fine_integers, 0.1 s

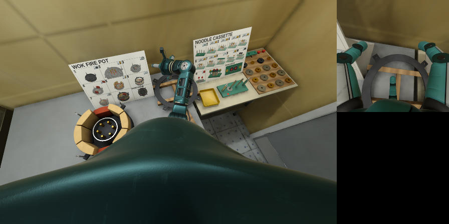R 669 16 168, 68 20 -70, 4 -97 -24, 128, tips 0 -72 153, 62 36 153, -63 36 153. Base. Camera 90 -1 752, 41 -1 -91, -2 -100 0
66934,1609,16808,-26946,791,-10641,12779,0,-7226,15269,6235,3600,15268,-6264,3616,15282,0,0,0

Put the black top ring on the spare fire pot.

66756,2707,16299,-26960,794,-10642,12833,0,-7239,15266,6293,3567,15261,-6253,3595,15284,-1,0,3
